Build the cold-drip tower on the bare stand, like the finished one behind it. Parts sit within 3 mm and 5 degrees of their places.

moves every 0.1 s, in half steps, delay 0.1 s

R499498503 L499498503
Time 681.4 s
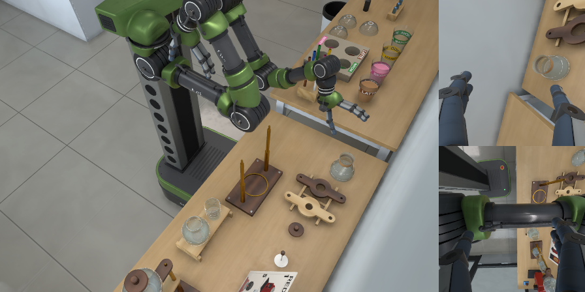C554 R466681462500600500585500447126t500425646i512574647m488574647e509703431 L605763461557554438446582522126t500575645i512426647m488426647e533770541

R499496503 L498494501
R499486503e500492500 L498486501e502486499
R496472502e500478500 L498472501e500472500
R496456502e500462500 L499456503e500456500
R497444504e500450500 L499444503e504448498
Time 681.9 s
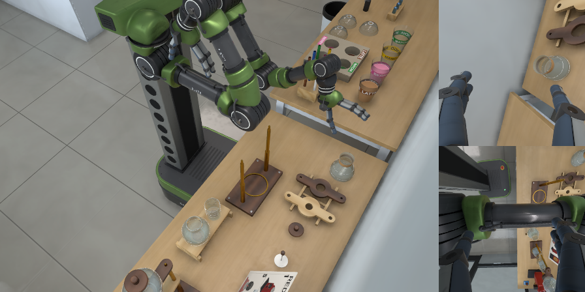C554 R467679462500600500585500447126t500425646i512574647m488574647e509701431 L605761461557554439446581522126t500575645i512426647m488426647e534768540

R497436504e501442502 L499434503e506444494
R499440503e501444502 L498438501e504444495
R499444503e500450500 L498444501e504446498
R498448501e500454500 L498448501e500448500
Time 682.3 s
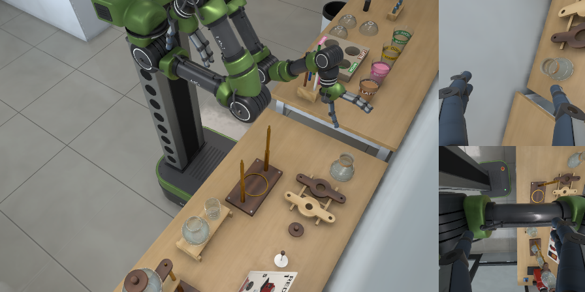C554 R466669462500600500585500447126t500425646i512574647m488574647e510691431 L605751461557554438446582522126t500575645i512426647m488426647e534759540

R498448501e500452500 L499448503e502448499
R496450502e500456500 L499450503e500450500
R497450504e501456502 L499450503e500450500
R497450504e501456502 L498450501e500448500
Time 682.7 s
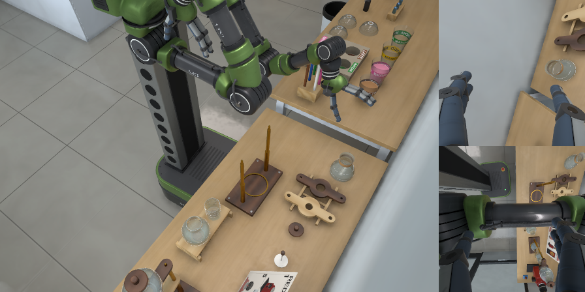C554 R466660461500600500585500447126t500425646i512574647m488574647e509682431 L605742461557554439446582522126t500575645i512426647m488426647e534750540

R499448503e501454502 L498446501e502446499
R499448503e501454502 L496446502e502446499
R499448503e501452502 L497446504e502448499
R497450504e500454500 L499448503e500450500
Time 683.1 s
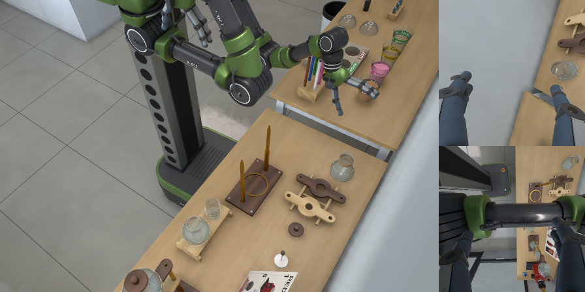C554 R466651462500600500585500447126t500425646i512574647m488574647e509673431 L605733461557554439446581522126t500575645i512426647m488426647e534741540

R497452504e500458500 L499452503e500450500
R497460504e498466501 L499460503e497452504
R498472501e498478501 L498472501e497464504
hold
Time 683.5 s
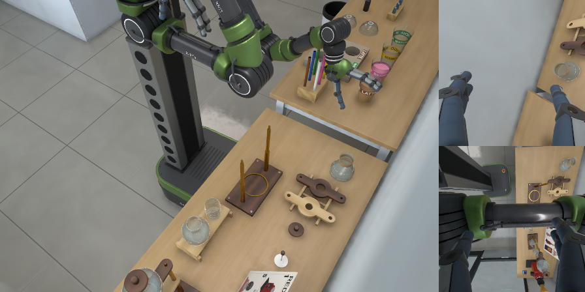C554 R466643462500600500585500447126t500425646i512574647m488574647e509664431 L605725461557554439446582522126t500575645i512426647m488426647e534732540

hold
R499498503
hold
hold
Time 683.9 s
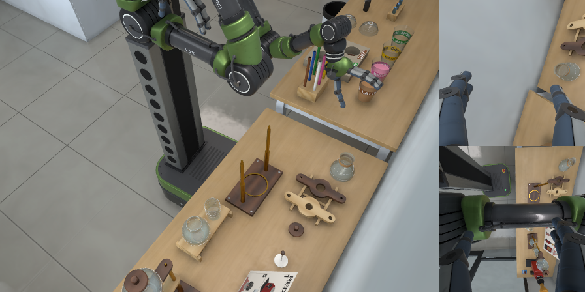C554 R466641461500600500585500447126t500425646i512574647m488574647e509663431 L605723461557554439446581522126t500575645i512426647m488426647e533730541

hold
B500499499
B502493497
B505483494
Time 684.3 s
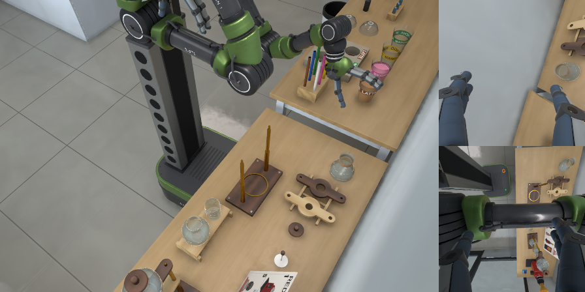C554 R466641462500600500584500446126t500425646i512574647m488574647e509663431 L605723461557554438446581522126t500575645i512426647m488426647e533730540

B508471490
B511461486
B513452482
B515446480
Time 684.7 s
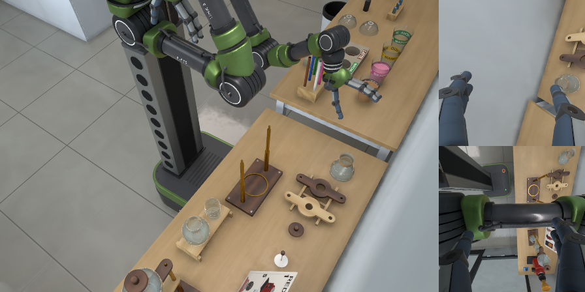C554 R460641449499600500583500444126t500425646i512574647m488574647e503663418 L599723444555554436447581523126t500575645i512426647m488426647e530730528

B516440478
B517437476
L498498505 B517435475
B517435475
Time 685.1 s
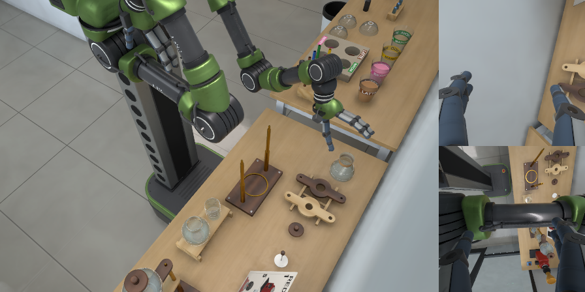C554 R445641423500600500579500438126t500425646i512574647m488574647e487663392 L583723409551554433449581527126t500575645i512426647m488426647e521730499

B517436476
B516439477
B515444479
B513451482
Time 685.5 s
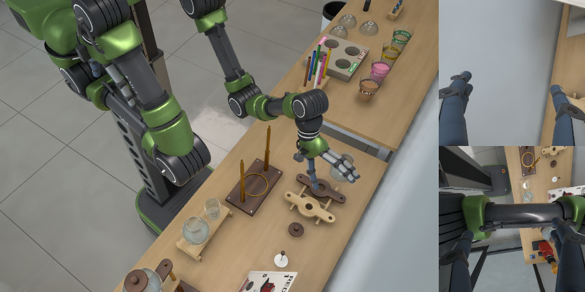C554 R428641397500600500574500433126t500425646i512574647m488574647e468663363 L565723373546554430451581531126t500575645i512426647m488426647e509730468

B511459485
B509469488
B506479492
B503490496
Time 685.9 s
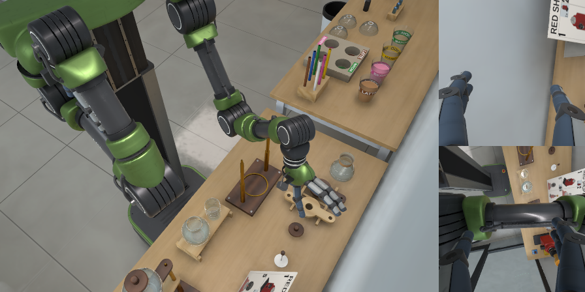C554 R416641382500600500572500430126t500425646i512574647m488574647e454663346 L552723353544554428452582533126t500575645i512426647m488426647e500730448

hold
hold
hold
hold
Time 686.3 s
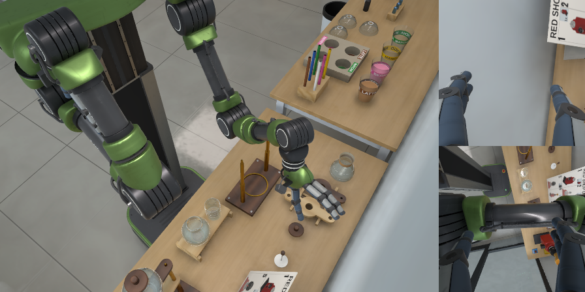C554 R416641382500600500571500430126t500425646i512574647m488574647e452663343 L552723352543554428452581532126t500575645i512426647m488426647e498730445

hold
hold
hold
hold
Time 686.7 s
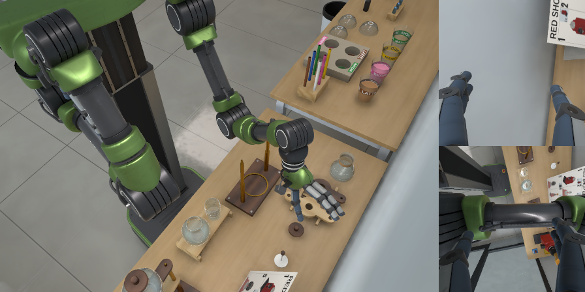C554 R416641381500600500571500430126t500425646i512574647m488574647e452663343 L552723351543554428452581533126t500575645i512426647m488426647e498730445

hold
L504504516496496502500t500494500i500506500m500506500
L509512529494490506500t500488500i500512500m500512500
L517524552488480511500t500488500i500512500m500512500
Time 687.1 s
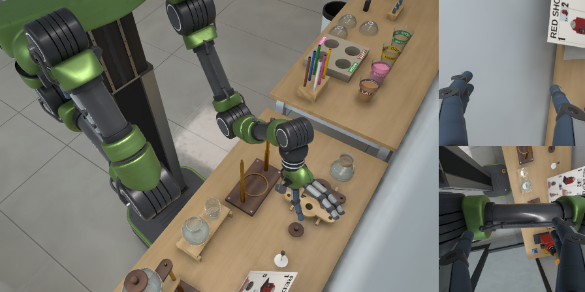C554 R416641382500600500571500430126t500425646i512574647m488574647e452663342 L552724353544554428451582531125t500572646i512430647m488430647e498730445

L524532573484472516500t500489500i500511500m500511500
L531540590480466518500t500489500i500511500m500511500
L533542598478462519500t500489500i500511500m500511500
L533544598479462520500t500489500i500511500m500511500
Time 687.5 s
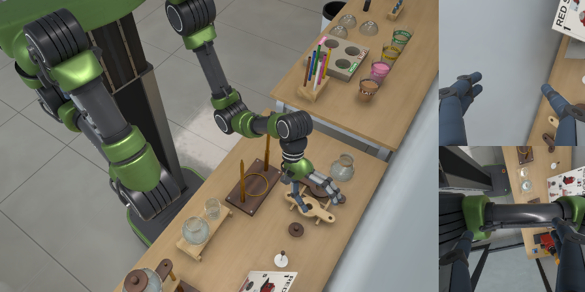C554 R416641382500600500571500430126t500425646i512574647m488574647e452663342 L557729365551551431440579514096t500557646i512444647m488444647e496736455

L534544595479462520500t500494500i500503500m500503500
L534544595480462522500t500494500i500505500m500505500
L534542595480462522500t500498500i500503500m500503500
L534544595480462522500t500496500i500504500m500504500
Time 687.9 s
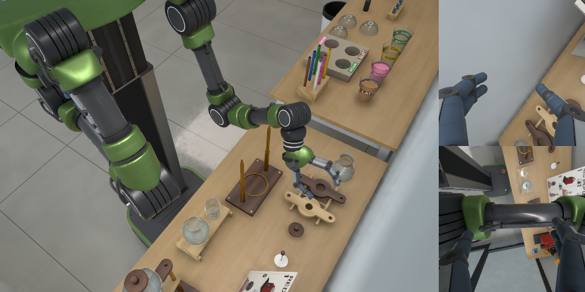C554 R416641382500600500571500430126t500425646i512574647m488574647e452663342 L563737382560550437430570490079t500548646i512452647m488452647e491743469

L535544593480462522500t500495500i500503500m500503500
L535546590480462522500t500485498i500511499m500511499
L534548588480462522500t500497500i500503500m500503500
L536550587480462522500t500503500i500499500m500499500
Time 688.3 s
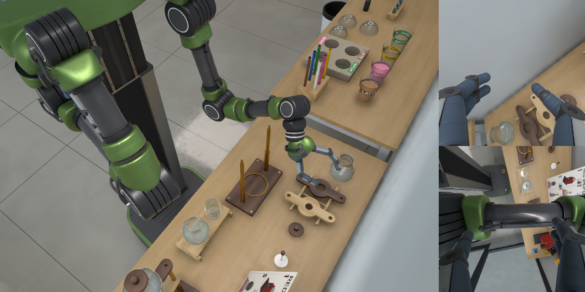C554 R416641382500600500571500430126t500425646i512574647m488574647e452663342 L569745398566552445426558465063t500539645i512459646m488459646e485746479

L537552585482462521500i500496500m500496500
L538554582483462523500
L539556579483462523500
L539558576483460523500
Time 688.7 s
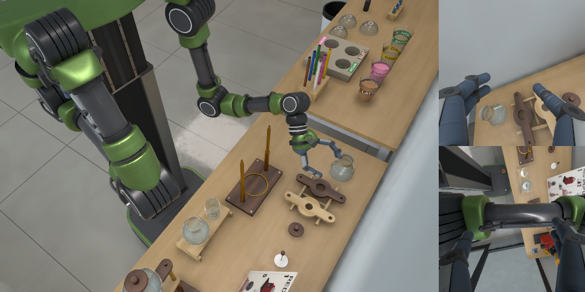C554 R416641382500600500571500430126t500425646i512574647m488574647e452663343 L576755413570556455430542443071t500544646i512456647m488456647e479748486

L542560573482460521500
L541562571484460520500
L543564570484460520500
L544566567483460518500
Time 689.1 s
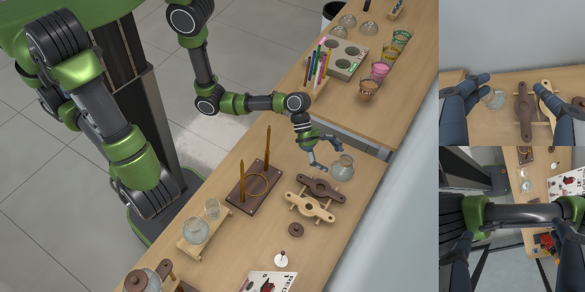C554 R416641382500600500571500430126t500425646i512574647m488574647e452663342 L584766426572561466441526424072t500545646i512456647m488456647e476748489

L544568567483458518500
L543570566483458518500
L543568563483460518500
L540562558484464516500
